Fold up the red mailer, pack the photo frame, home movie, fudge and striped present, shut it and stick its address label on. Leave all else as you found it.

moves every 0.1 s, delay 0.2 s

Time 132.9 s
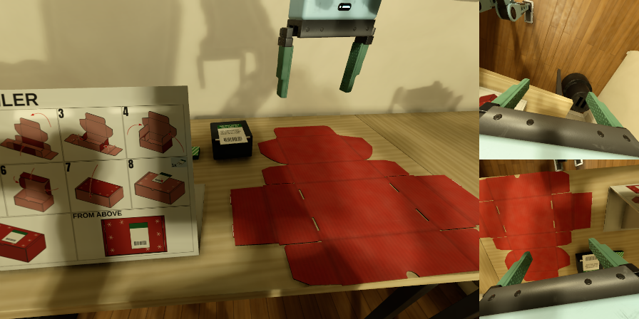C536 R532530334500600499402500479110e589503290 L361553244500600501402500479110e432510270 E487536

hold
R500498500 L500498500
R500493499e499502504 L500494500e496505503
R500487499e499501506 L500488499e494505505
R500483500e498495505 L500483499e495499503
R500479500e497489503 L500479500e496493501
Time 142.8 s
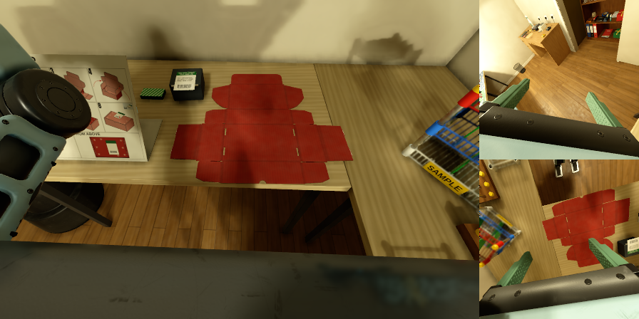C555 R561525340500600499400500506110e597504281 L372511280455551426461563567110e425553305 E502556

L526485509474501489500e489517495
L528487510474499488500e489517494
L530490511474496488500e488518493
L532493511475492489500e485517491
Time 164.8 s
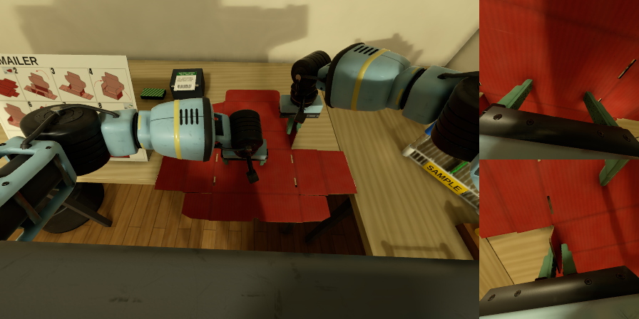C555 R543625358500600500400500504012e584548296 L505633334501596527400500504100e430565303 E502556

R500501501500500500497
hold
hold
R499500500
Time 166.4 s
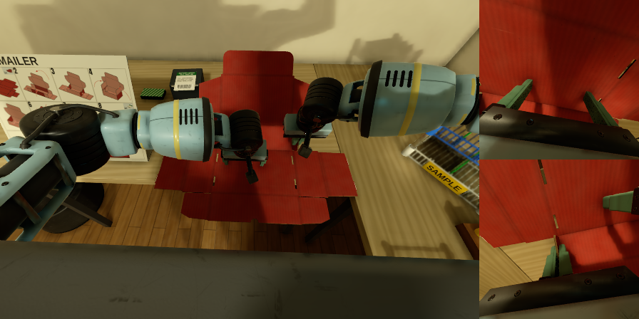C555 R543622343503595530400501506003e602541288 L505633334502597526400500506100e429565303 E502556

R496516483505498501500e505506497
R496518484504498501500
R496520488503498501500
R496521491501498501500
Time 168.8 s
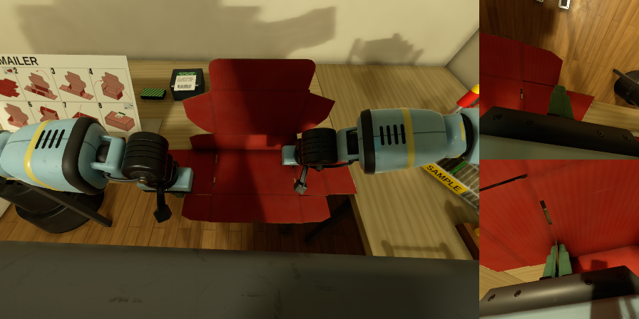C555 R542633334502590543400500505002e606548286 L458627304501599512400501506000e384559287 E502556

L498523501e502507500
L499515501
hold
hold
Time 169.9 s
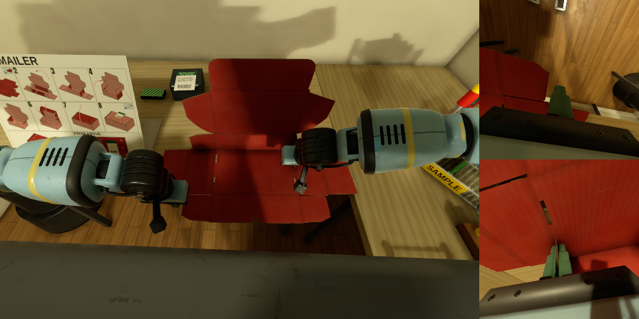C555 R542633334502590543400500505002e605548286 L455636302501599511400500506000e381562284 E502556

R500508501 L505501501
R502506501 L511501501
R510505501 L517500502
R520505501 L522500501
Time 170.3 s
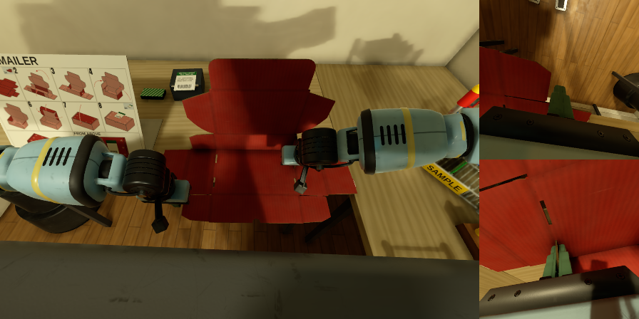C555 R542633334502590543400500505002e606548286 L456637302501599511400500506000e382562284 E502556

R529505502 L528500501
R533505501 L532500501
R532505500 L530501502
R526505500e514496489 L525501501
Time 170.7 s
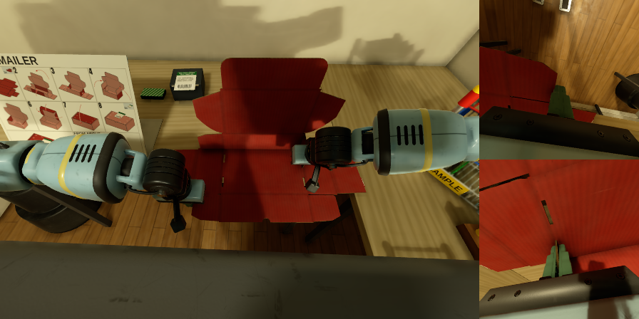C555 R549633334501590543400500504003e611547282 L465636302500599511400500506000e390565289 E502556

R515505500 L514500501
R507505500
hold
R502505499
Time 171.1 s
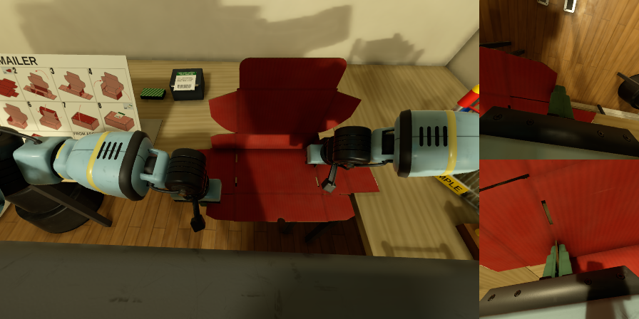C555 R559633334501590543400500504002e617545277 L475636302500599511400499506000e399567294 E502556

L500501500
hold
L500501499
hold
L500501499
hold
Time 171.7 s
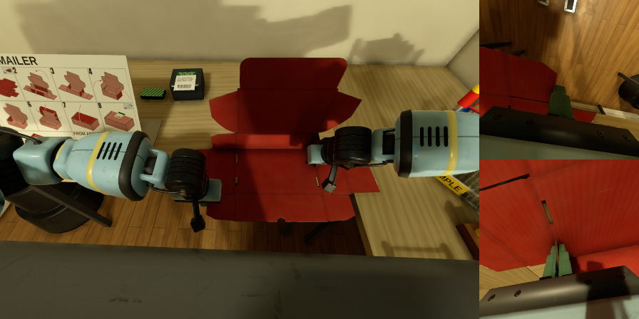C555 R559633334501590543400500504002e617545277 L475636302501599511400500506000e399567294 E502556

hold
hold
L498487500500498500500
L496473503500497498500
R502506499 L497470518502499489500
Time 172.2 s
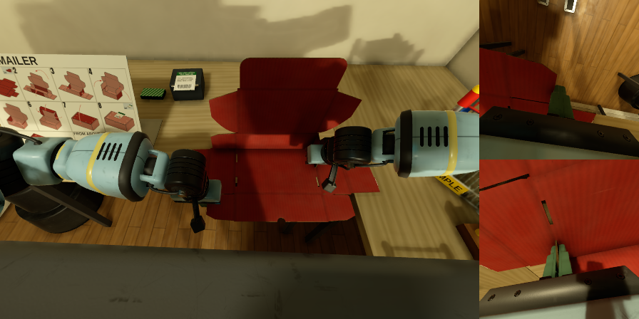C555 R559633334501590543400500504002e617545277 L475637302500599511400500507000e399567294 E502556

L499475535503501480500
L499483548502499476500
L498491555500496476500
R502507499 L497497559499493477500e488503489
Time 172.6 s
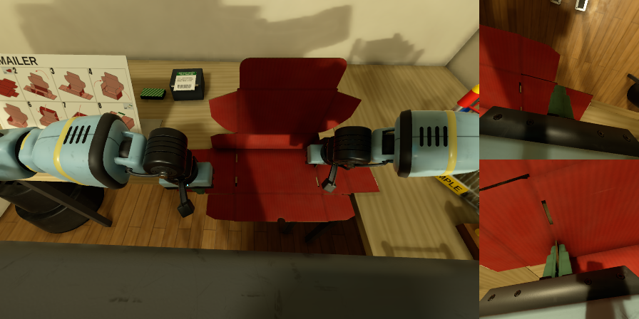C555 R559633334501590543400499504002e617545277 L474625309516598513401516505000e389562290 E502556

L497499560498491478500
L497501557498492482500
L498502553499494487500
R502508499 L500502548499494489500
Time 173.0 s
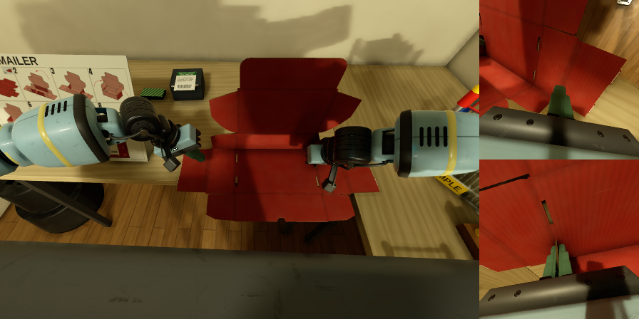C555 R559633335501590543400499504002e617545277 L474622334548587514413549495000e384563285 E502556

L505502541497493489500
L518503523492491486500
L528502507489490483500
L521502500492494488500
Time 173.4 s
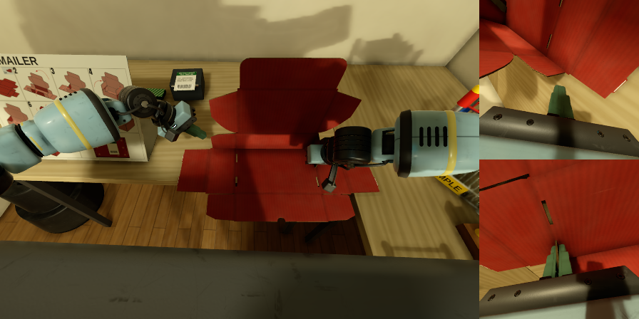C555 R559633335501590543400500504002e617546277 L474623356562577517425564485000e391568288 E502556

hold
hold
hold
L503501486499499499500
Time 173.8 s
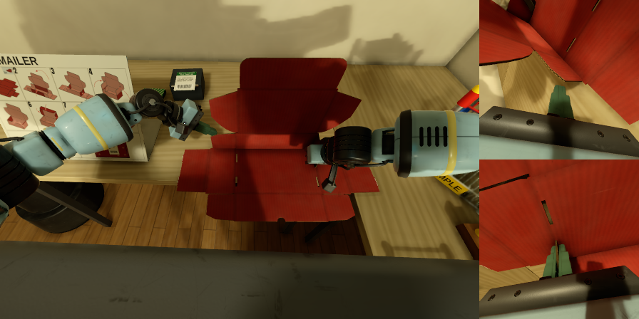C555 R559633335501590543400500504002e617545277 L482623357572567514438573470000e395574289 E502556

L506501473499499497500
L507501468501499498500
L509501470503500501500e484494491
L513503474508504507500
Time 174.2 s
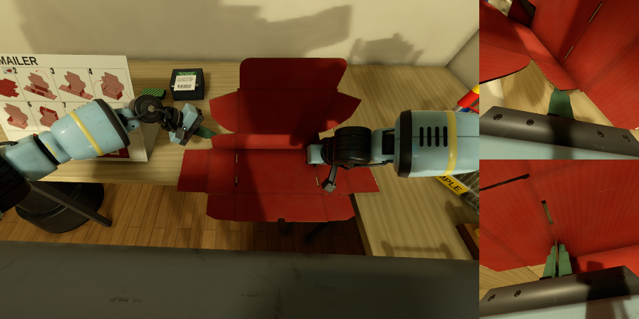C555 R559633335501590543400500504002e617546277 L483623351574566515440574469000e392574286 E502556

L517504479513507514500
L518504484514509518500
L518504489514510520500
L517503493513511521500
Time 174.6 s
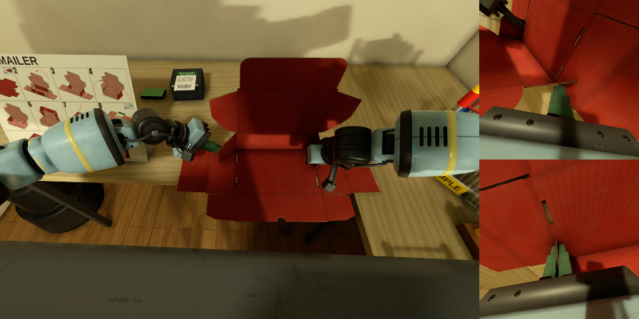C555 R559633335501590543400500504002e617546277 L488624339567571520431570481000e388570286 E502556

L517503496511511522500
L520505499509508522500
L526507502507504522500
L528507508506499519500
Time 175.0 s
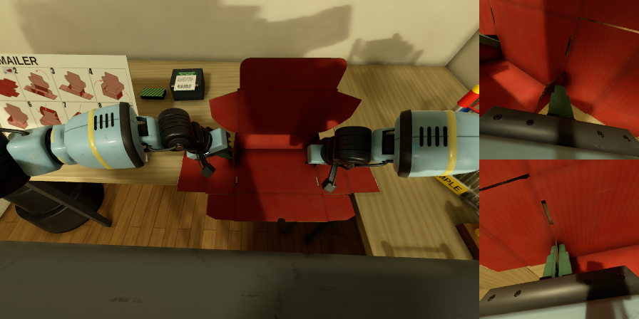C555 R559633335501590543400500504002e617545277 L495625335547584527412547507000e398567293 E502556

L527507513505496515500
L523506520504496511500
L519505524504497507500
L511503516
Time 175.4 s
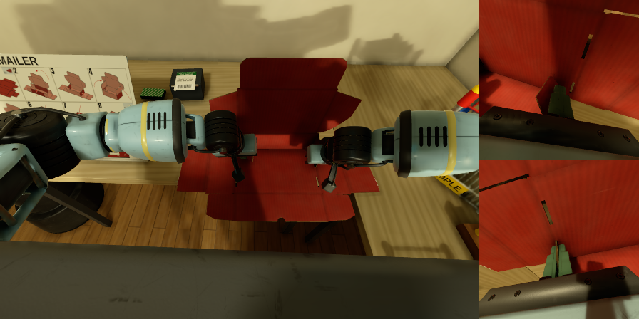C555 R559633335501590543400500504002e617545277 L506628338522591536402519511000e419565302 E502556

L503500504
L493498491498501498500
L485497481497502496500
L480497479496503493500
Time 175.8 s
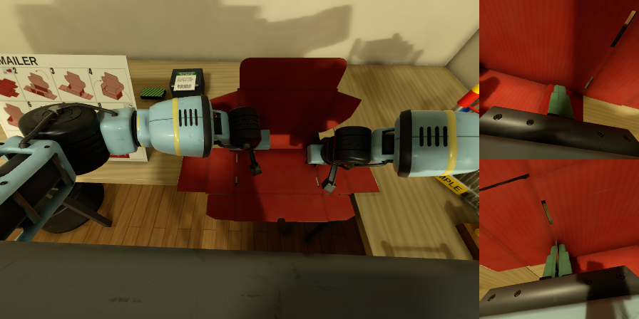C555 R559633334501590543400500504002e617545277 L511629343515590540401512509000e429564303 E502556

L478494482497503493500
L481478483500500500500
L486462482503496508540
L491457483505494514540
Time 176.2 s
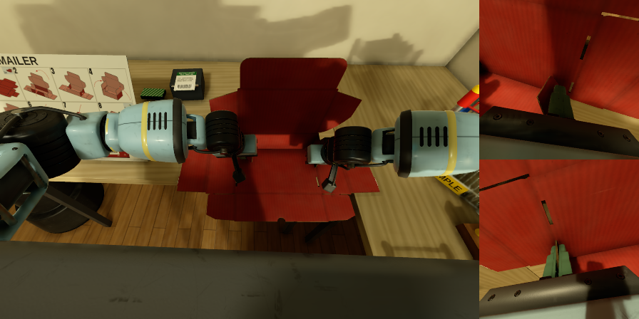C555 R559633335501590543400500504002e617545277 L503627335524591535403521511000e415564301 E502556

L493463485504493516540
L496479492502495511528
L499493498
hold
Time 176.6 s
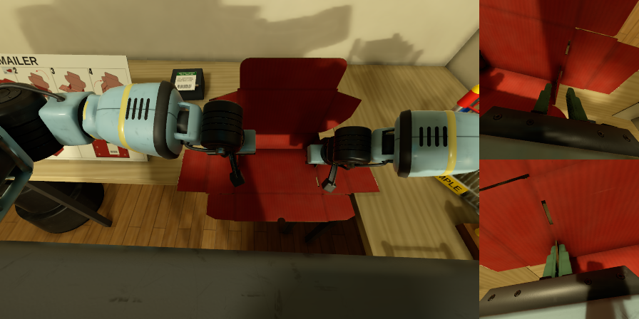C555 R559633335501590543400500504002e617546277 L498612329509591541400507506029e417554304 E502556

hold
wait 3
L501501501
hold
L501501501
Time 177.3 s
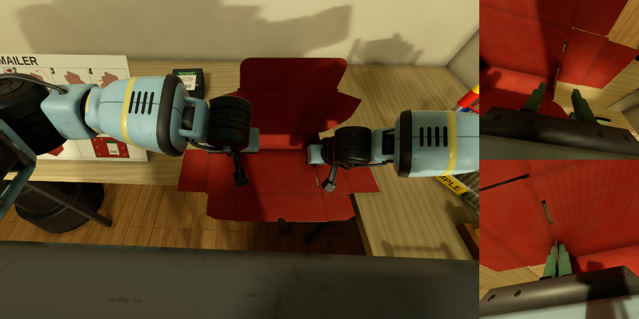C555 R559633335501590543400500504002e617545277 L497608327502590543400500503050e419552304 E502556

hold
hold
L501513507500500500497
L502526513
L502531515500500500497
